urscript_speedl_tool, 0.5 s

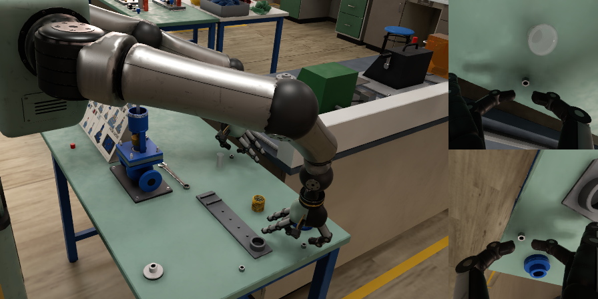R 264 750 840, 6 99 15, -90 -1 43, 24, tips 0 -22 129, 23 101 130, 0 20 131, -23 103 129. L 89 750 1286, 10 98 15, -88 1 48, 24, tips 0 22 129, 23 -103 129, 0 -20 130, -23 -102 129. Base. Camera 778, 4 50 86, 100 -7 0

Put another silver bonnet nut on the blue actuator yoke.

speedl(in_tool([-0.002, 0.001, 0.000, 0.00, 0.00, 0.00]), a=5) # right
rq_move(206) # right
set_thumb([0.000, 0.000, 0.000]) # right
set_index([0.000, 0.000, 0.000]) # right
set_middle([0.000, 0.000, 0.000]) # right
set_ring([0.000, 0.000, 0.000]) # right
speedl(in_tool([0.001, 0.002, -0.002, 0.00, 0.00, 0.00]), a=5) # left
rq_move(206) # left
set_thumb([0.000, 0.000, 0.000]) # left
set_index([0.000, 0.000, 0.000]) # left
set_middle([0.000, 0.000, 0.000]) # left
set_ring([0.000, 0.000, 0.000]) # left
set_base([0.000, 0.000, 0.000])
